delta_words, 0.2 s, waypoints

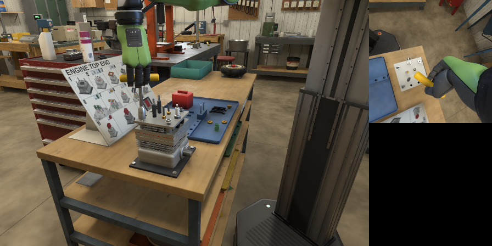R -120 146 616, -18 81 56, 26 59 -77, 14, tips 15 32 124, 21 62 125, 4 61 125, -13 60 121. Base. Camera 1240, 0 42 91, 100 1 0

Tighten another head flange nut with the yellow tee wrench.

R right 1 up 1 near 1 cw 5 close 14t500515495i499491497m500492497r500497499 B500500500
